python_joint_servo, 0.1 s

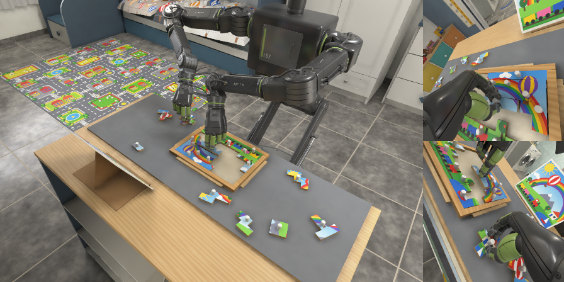R joints 82 74 -107 130 -132 42 -139, 386 -227 34, 0 0 -100, 85 52 0, 19, tips 15 30 125, 24 63 125, 6 64 126, -10 40 66, -22 39 60. L joints 87 1 -105 89 58 -98 128, 476 -30 50, -1 0 -100, -80 -60 1, 5, tips 15 -35 124, 24 -53 126, 7 -56 125, -10 -41 64, -22 -39 58. Torso joints 304. Base. Camera 1093 455 732, -60 -47 -65, -63 78 3
right.servo_j([1.436, 1.299, -1.867, 2.268, -2.310, 0.727, -2.429])
right.gripper.move(0.019)
right.move_thumb(0.015, 0.030, 0.125)
right.move_index(0.024, 0.063, 0.125)
right.move_middle(0.006, 0.064, 0.126)
right.move_ring(-0.010, 0.040, 0.066)
right.move_little(-0.022, 0.039, 0.060)
left.servo_j([1.525, 0.014, -1.827, 1.551, 1.019, -1.703, 2.231])
left.gripper.move(0.005)
left.move_thumb(0.015, -0.035, 0.124)
left.move_index(0.024, -0.053, 0.126)
left.move_middle(0.007, -0.056, 0.125)
left.move_ring(-0.010, -0.041, 0.064)
left.move_little(-0.022, -0.039, 0.058)
torso.move(0.304)
base.move(0.000, 0.000, 0.000)

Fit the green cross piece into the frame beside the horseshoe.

right.servo_j([1.434, 1.298, -1.867, 2.267, -2.312, 0.726, -2.428])
right.move_ring(-0.010, 0.040, 0.065)
left.servo_j([1.516, 0.010, -1.833, 1.541, 1.010, -1.695, 2.231])
left.gripper.move(0.001)
left.move_thumb(0.015, -0.037, 0.124)
left.move_index(0.024, -0.052, 0.125)
left.move_middle(0.006, -0.056, 0.125)
left.move_little(-0.021, -0.039, 0.058)
